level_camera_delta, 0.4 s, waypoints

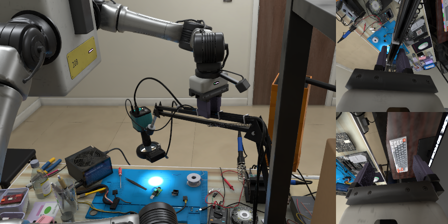R -42 599 394, 0 100 0, -13 0 -99, 94. L 89 384 765, 1 100 0, -80 1 -60, 26. Camera 902, -3 45 89, 100 6 0

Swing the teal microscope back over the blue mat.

R500500500 L500498500500500500510
